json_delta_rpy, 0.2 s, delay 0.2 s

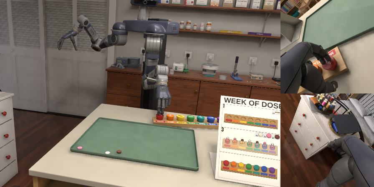R 418 -373 1100, 0 0 -100, 97 -26 0, 96, tips 15 -12 123, 21 106 124, 4 106 125, -13 107 122, -28 104 102. L 198 454 856, 3 5 -100, -51 -86 -6, 49, tips 15 -14 124, 24 -78 124, 6 -78 124, -10 -40 66, -21 -39 59. Base. Camera 1013 1367 1290, -57 -77 -27, -81 58 7

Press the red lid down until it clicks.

{"right": {"position": {"x": 0.5, "y": 1.1, "z": 0.2}}, "left": {"position": {"x": 1.2, "y": 0.9, "z": 13.3}, "grip": 0.53}}
